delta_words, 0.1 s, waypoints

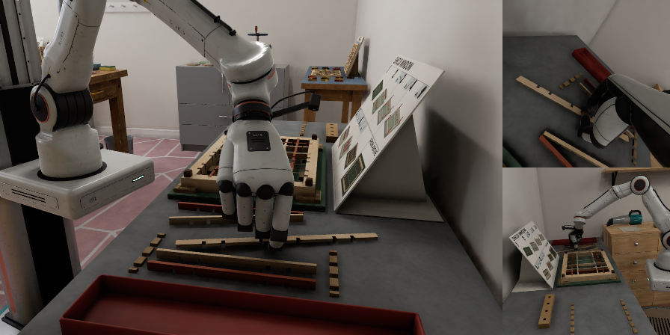R 32 322 538, 1 100 -1, 8 -1 -100, 0, tips 24 50 155, 26 79 157, 9 62 90, -14 59 81, -31 59 73. Camera 314, 0 34 94, 100 0 0

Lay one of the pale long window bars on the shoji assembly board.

R up 11 away 1 tipaway 0t501505498i501495498m500502499r500502498l501500500
